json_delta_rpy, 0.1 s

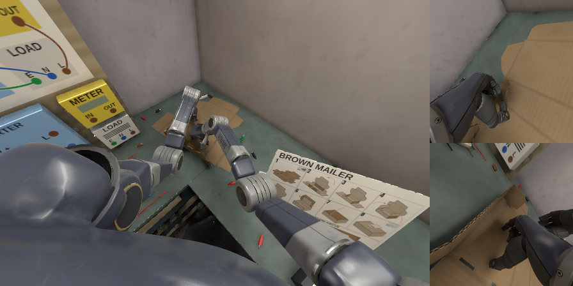R 499 265 17, 14 -1 -99, 7 100 0, 53, tips 13 1 125, 14 94 126, 6 44 73, -10 40 65, -21 40 58. L 625 355 41, -11 -11 -99, -69 -71 15, 9, tips 18 -29 106, 18 -63 108, 7 -43 74, -10 -40 66, -21 -39 59. Base. Head 20 55. Camera 98 26 665, 53 20 -82, 35 -94 0

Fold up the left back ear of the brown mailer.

{"right": {"grip": 0.57}, "left": {"position": {"x": -1.1, "y": -3.7, "z": -7.3}, "grip": 0.11}}
